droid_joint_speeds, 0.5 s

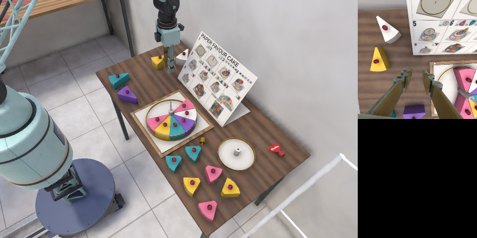R joints -3 45 109 -2 27 16, 764 37 140, -1 -1 -100, -19 -98 1, 38. Torso joints 201. Base. Camera 265 -797 971, 33 49 -80, 83 -56 0

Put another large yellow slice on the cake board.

[-0.30, 0.13, -0.23, -0.01, 0.10, 0.07, 0.78, 0.000, 0.000, 0.000, 0.000]
